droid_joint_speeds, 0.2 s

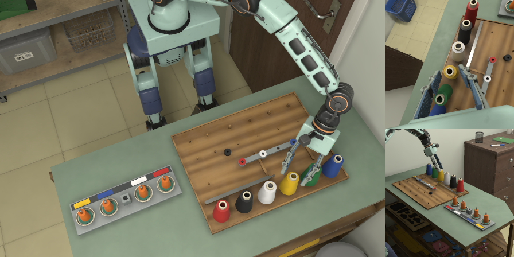R joints -24 58 0 63 -32 59 -82, 683 156 121, 24 -38 -89, -84 -54 0, 54. Torso joints 407. Base. Camera 993 -283 1221, -45 17 -87, 38 93 -2

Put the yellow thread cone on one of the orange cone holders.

[-0.01, 0.09, -0.01, 0.00, -0.02, -0.08, 0.05, 0.61, 0.000, 0.000, 0.000, 0.00]
